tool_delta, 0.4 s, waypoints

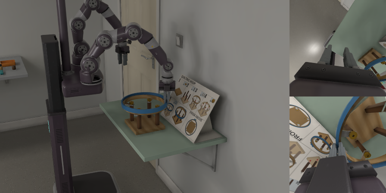R 125 801 1936, -1 100 1, -99 -1 11, 8. L -159 690 2368, -1 100 -1, 73 0 -69, 39. Base. Camera 972, 0 37 93, 100 1 0

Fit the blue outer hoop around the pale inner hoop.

R500501507499500500492 L500500500 B500500500
